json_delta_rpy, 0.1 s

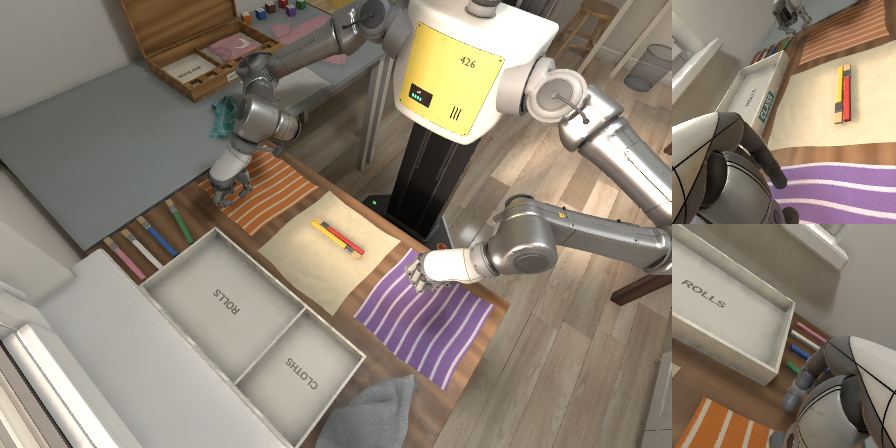R 608 -261 73, -1 0 -100, 99 -14 -1, 10, tips 17 32 123, 18 70 124, 7 46 80, -11 44 71. L 497 240 113, 0 0 -100, -58 82 0, 9, tips 17 -32 123, 18 -69 124, 7 -47 80, -11 -44 71. Base. Camera 881 251 774, -46 -32 -83, -64 77 6

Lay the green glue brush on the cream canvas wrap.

{"right": {"position": {"x": 11.0, "y": -13.5, "z": 0.2}, "rotation": {"roll": 0.3, "pitch": 0.1, "yaw": -0.6}, "grip": 0.10}}
